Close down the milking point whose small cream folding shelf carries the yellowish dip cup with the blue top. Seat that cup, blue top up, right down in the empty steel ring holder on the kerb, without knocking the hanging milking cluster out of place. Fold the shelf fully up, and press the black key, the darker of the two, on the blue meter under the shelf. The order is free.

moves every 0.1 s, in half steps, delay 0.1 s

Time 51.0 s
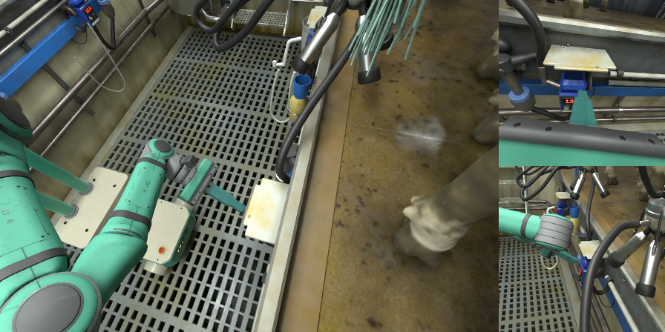C561 R484661298577552462456500410000e428586237

R530456491
R517456495
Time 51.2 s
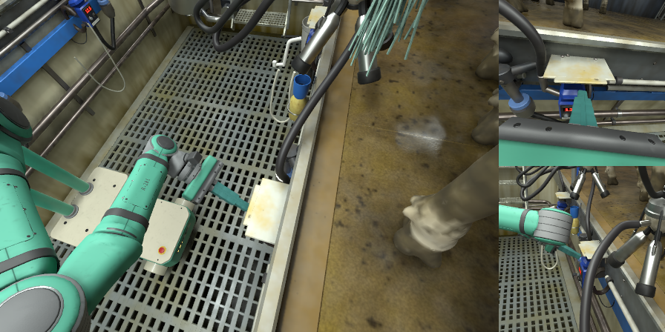C561 R489655297577552462456499410000e427581236

R509450497502500500500
R509444497502500502500
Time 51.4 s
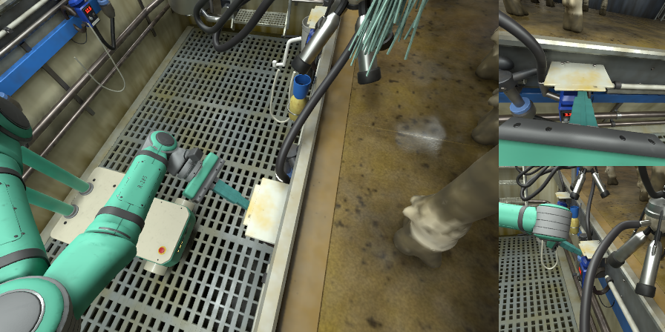C561 R490651296576552462456499410000e426577235

R515442495502500502500
R521440494502500502500
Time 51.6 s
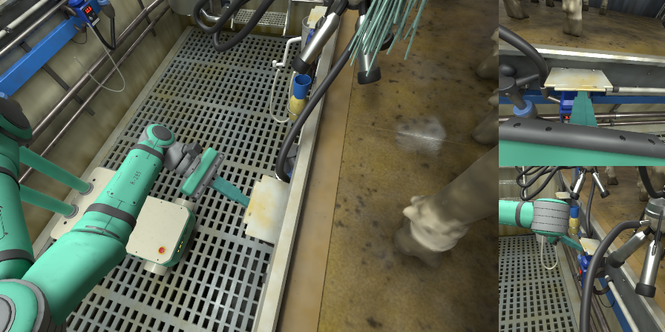C561 R490645296575554462456499410000e424572234

R528442491502500502500
R532446490502500502500
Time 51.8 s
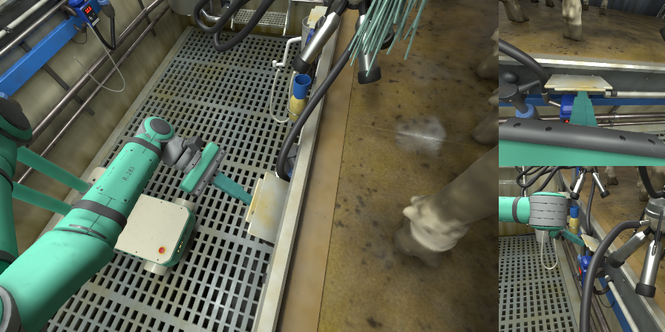C561 R492638296574555463456499410000e422567233

R537452488502500502500
R539458487502500502500
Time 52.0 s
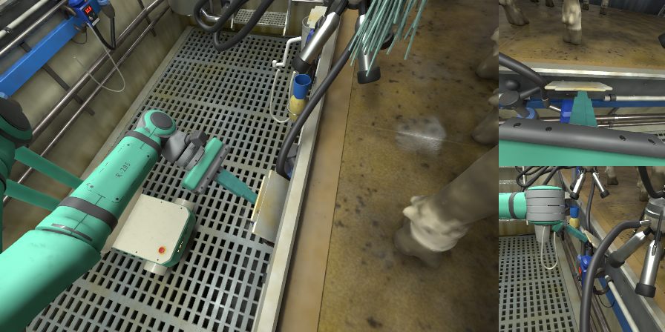C561 R496633295574557463456499410000e420562232

R539466487502500502500
R537474488e492476501
